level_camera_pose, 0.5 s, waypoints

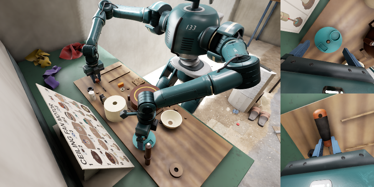R -282 632 753, -3 100 4, 79 0 61, 26. L 15 596 342, -1 100 0, 34 1 94, 110. Base. Camera 1485, -1 71 71, 100 1 0
R429658438497600504579500561026 L504649336499600500534501594110 B500500500

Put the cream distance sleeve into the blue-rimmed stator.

R429657438497600504579500561040
